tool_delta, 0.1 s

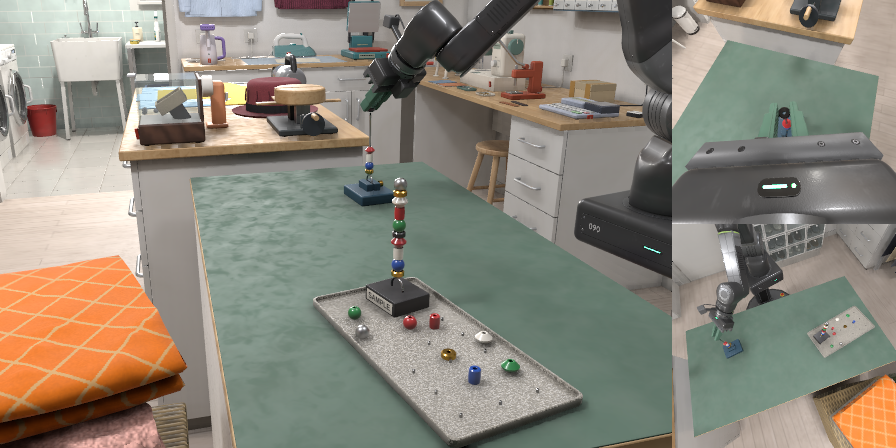R 71 204 1305, -45 68 58, 79 0 61, 16. Base. Camera 407, 0 34 94, 100 0 0

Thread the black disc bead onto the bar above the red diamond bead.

R493500507500500500484 B500500500
